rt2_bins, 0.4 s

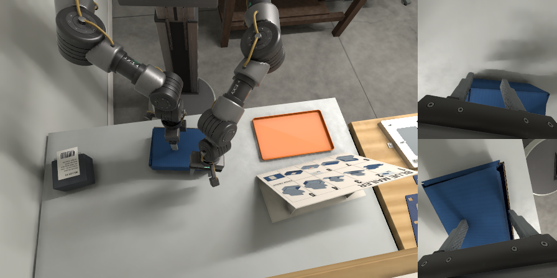R 548 16 105, 4 0 -100, -100 4 -4, 85. L 690 112 101, 17 -18 -97, -9 -98 17, 57. Base. Camera 862 101 910, -35 5 -94, 2 100 4

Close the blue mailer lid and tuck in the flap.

0 126 128 121 128 143 128 57 103 172 165 127 119 136 164 128 128 128
